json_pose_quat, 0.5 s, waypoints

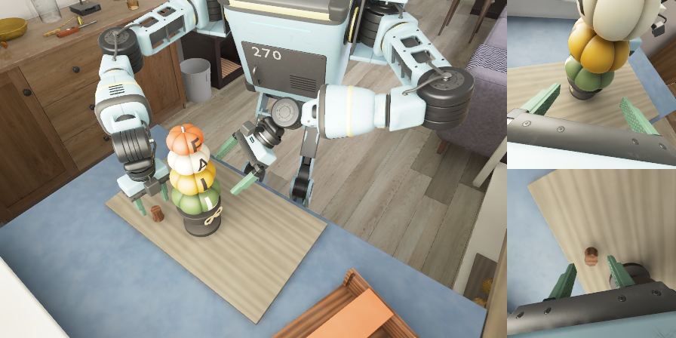R 611 -180 76, 0 0 -100, -92 40 0, 58. L 512 -4 167, 49 -56 -67, -71 -70 8, 110. Base. Camera 999 264 759, -64 -26 -73, -37 93 -1
{"right": {"position": [0.611, -0.180, 0.076], "rotation": [0.000, -0.547, 0.837, -0.002], "gripper": 0.058}, "left": {"position": [0.512, -0.004, 0.167], "rotation": [0.189, 0.849, -0.335, 0.362], "gripper": 0.110}, "base": [0.000, 0.000, 0.000]}

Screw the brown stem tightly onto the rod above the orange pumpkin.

{"right": {"position": [0.612, -0.180, 0.076]}, "left": {"position": [0.538, -0.002, 0.050], "rotation": [0.243, 0.745, -0.403, 0.472]}}
